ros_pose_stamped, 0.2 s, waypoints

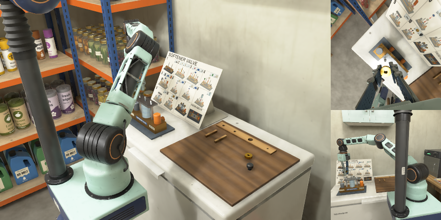R 441 488 200, 0 0 -100, 88 -48 0, 26. Base. Camera -235 -722 784, 50 73 -46, 81 -59 -7
pose: {position: {x: 0.4410, y: 0.4884, z: 0.1996}, orientation: {x: -0.860, y: -0.510, z: 0.000, w: 0.001}}
gripper: {position: 0.0256}
base: {forward: 0.0000, left: 0.0000, turn_left: 0.000}

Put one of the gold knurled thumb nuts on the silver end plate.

pose: {position: {x: 0.4449, y: 0.4784, z: 0.1936}, orientation: {x: -0.860, y: -0.510, z: 0.000, w: 0.001}}
gripper: {position: 0.0000}
base: {forward: 0.0000, left: 0.0002, turn_left: 0.000}
